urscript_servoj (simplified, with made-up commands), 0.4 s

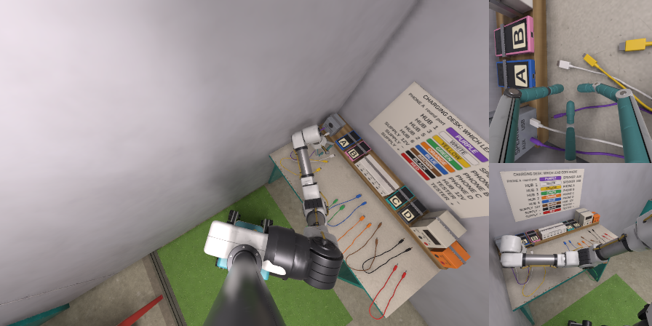R joints 29 13 -27 80 -9 -99 -85, 646 -336 46, 23 -48 -85, -16 84 -52, 28, tips 0 -20 199, 18 10 200, -18 10 199. Torso joints 489. Base. Camera 32 7 1143, 35 9 -93, 24 -97 0
servoj([0.5141, 0.2227, -0.4725, 1.3985, -0.1608, -1.7216, -1.4810])
rq_move(214)
set_thumb([0.000, -0.020, 0.199])
set_index([0.018, 0.010, 0.200])
set_middle([-0.018, 0.010, 0.199])
set_torso([0.489])
set_base([0.000, 0.000, 0.0000])

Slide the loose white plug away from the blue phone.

servoj([0.6148, 0.1555, -0.3376, 1.2603, -0.1125, -1.7850, -1.3031])
rq_move(213)
set_thumb([0.000, -0.021, 0.199])
set_index([0.018, 0.011, 0.200])
set_middle([-0.017, 0.010, 0.199])
set_base([0.000, 0.000, -0.0001])
